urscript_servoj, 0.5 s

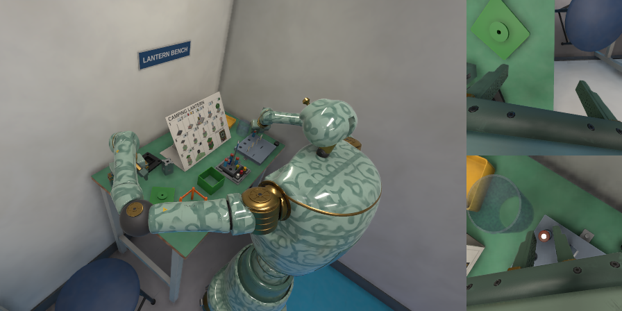R joints 76 52 -86 84 72 -76 94, 600 -386 62, 41 -23 -88, -49 -87 0, 28. L joints 79 60 -71 83 117 -111 57, 522 417 146, 0 -1 -100, 0 100 -1, 110. Torso joints 323. Base. Camera -92 611 923, 46 -57 -67, -63 -75 20
servoj([1.3244, 0.9044, -1.5054, 1.4735, 1.2519, -1.3320, 1.6476]) # right
rq_move(190) # right
servoj([1.3749, 1.0415, -1.2414, 1.4448, 2.0339, -1.9329, 0.9990]) # left
rq_move(0) # left
set_torso([0.323])
set_base([0.000, 0.000, 0.0000])

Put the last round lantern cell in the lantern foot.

servoj([1.3224, 0.9082, -1.5035, 1.4795, 1.2471, -1.3253, 1.6508]) # right
rq_move(234) # right
set_base([0.000, 0.000, -0.0001])
